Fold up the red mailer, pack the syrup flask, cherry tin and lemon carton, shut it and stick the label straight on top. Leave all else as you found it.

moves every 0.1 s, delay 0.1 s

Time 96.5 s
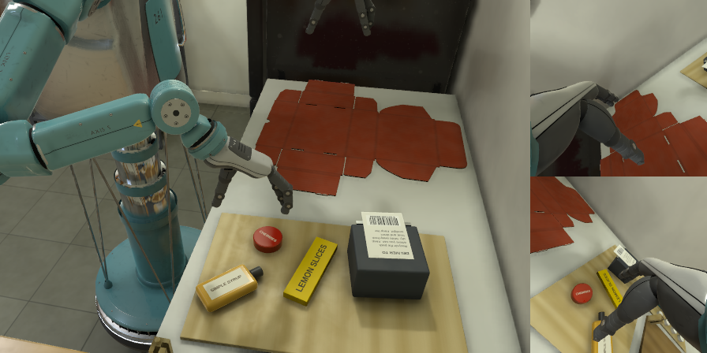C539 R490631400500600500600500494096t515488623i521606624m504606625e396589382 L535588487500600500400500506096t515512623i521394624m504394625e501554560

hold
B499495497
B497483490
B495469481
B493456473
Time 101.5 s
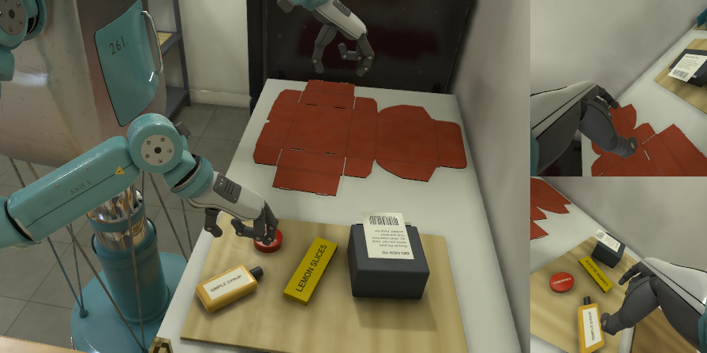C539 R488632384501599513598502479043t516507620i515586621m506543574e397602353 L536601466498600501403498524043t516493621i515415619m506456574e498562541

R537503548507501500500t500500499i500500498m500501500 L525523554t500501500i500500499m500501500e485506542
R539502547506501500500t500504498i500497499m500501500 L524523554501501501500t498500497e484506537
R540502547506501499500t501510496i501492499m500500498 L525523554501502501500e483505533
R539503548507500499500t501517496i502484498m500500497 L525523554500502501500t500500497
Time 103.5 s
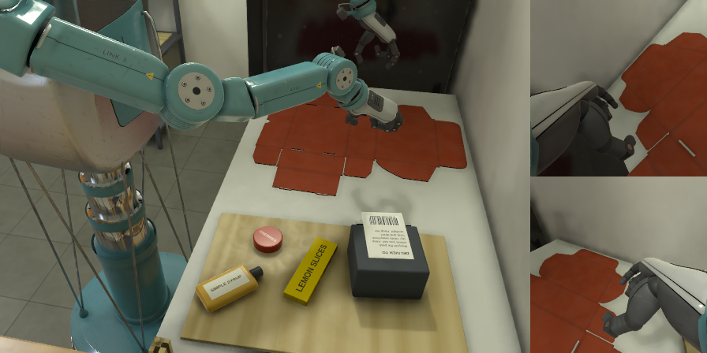C539 R556637469505586550597509477042t515508617i515586619m506544574e466588415 L574636549492600503406492532042t515492618i515414618m506456574e486572567

hold
hold
R500504499e499506502 L500503500e500506498
R500511500e497517505 L500511500500500501500e500519498
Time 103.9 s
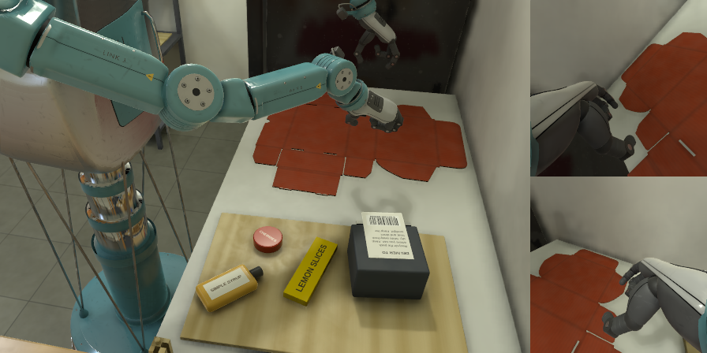C539 R556637469505586550597508476042t515508617i515586619m506544574e466589415 L574636549492600503406492532042t515492618i515414618m506456574e486572567

R500520501500500501500e497528506 L500521500e499531498
R501526500e497533507 L501526500e499537499
R500527500e497533506 L501527500e499537499
R500523500e498531504 L500523500e499532500
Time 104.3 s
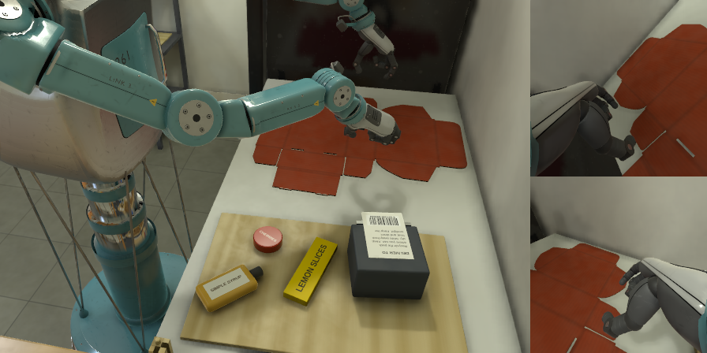C539 R556646469504586550597510476042t515508617i515586619m506544574e465599418 L574646549491600503406491532042t515492618i515414618m506456574e486584566

R500520500e498530504 L500520500e499530502
R500519500e498531504 L500519500e499530502
R500517500e498531505 L500517500e499530503
R500509500e498526506 L500509500e499525502
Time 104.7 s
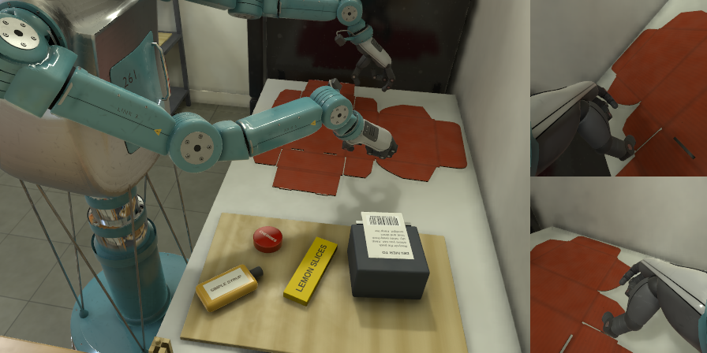C539 R556655469504586550597509476042t515508617i515586619m506544574e464612420 L574655549491600503406491532042t515492618i515414618m506456574e485598567

Re498513505 Le499514500
hold
hold
L500501500
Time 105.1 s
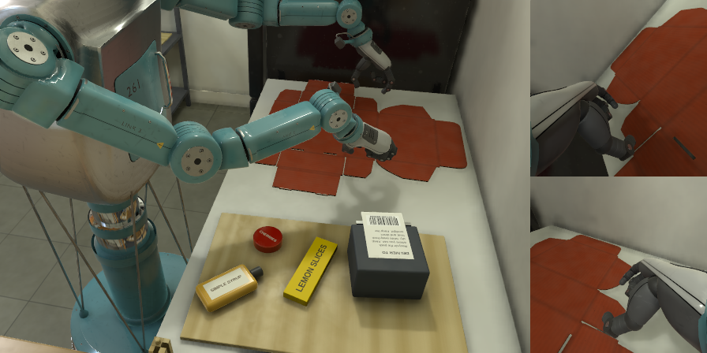C539 R556656469504586550597509476042t515508617i515586619m506544574e463619421 L574656549491600503406491532042t515492618i515414618m506456574e485604567

hold
R500506501 L502506500
R500517503500500499500e501499496 L506517499500500499500
R500525503e502498494 L507525499
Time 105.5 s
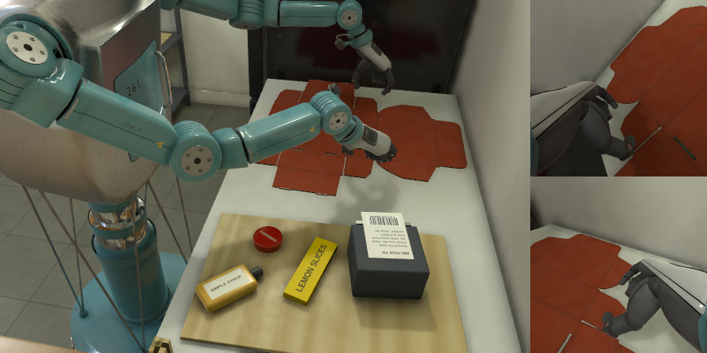C539 R556657469504586550597509476042t515508617i515586619m506544574e463619421 L574657549491600503406491532042t515492618i515414618m506456574e485604566

R500524501e503497495 L504524499
R499517507e504496500 L497517495
R497508517e504493506 L490509486
R490505518e500500501 L482503482
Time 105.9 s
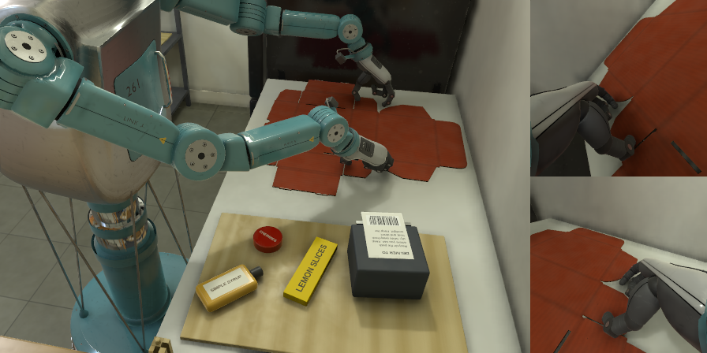C539 R557666471505586550597508476041t515508617i515585618m506544574e465617420 L575666548492600503406492532042t515492618i515414618m506456574e486607562

R479504506e492515482 L472503483
R467504492500499501500e485524462 L462503486500499501500
R456504484500498502500e480525452 L452503484i501502501
R453505483500498502500i499498500e476523457 L450503484500498502500
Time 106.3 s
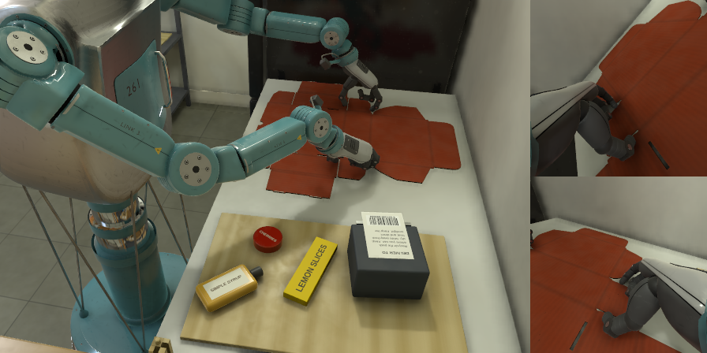C539 R547666472506586550597506477042t515508617i516587618m506544574e462622413 L562666540493600503405493531042t515492618i515413618m506456574e477611571

R457505485500498502500i499497500 L454503486i501502501
R469504489 L466503489
R484504494i499497500 L482503494i501503500
Ri499497500
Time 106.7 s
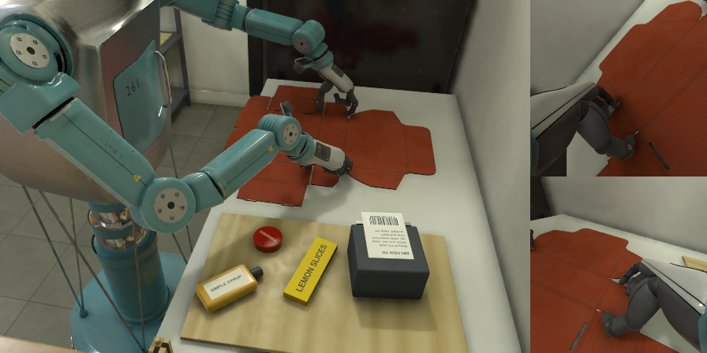C539 R532666467505586551598506479042t515508617i516586618m506544574e452630398 L547666535493600503405493529042t515492618i515414618m506456574e466610580

Li500502500
L499503500500500501500
hold
hold
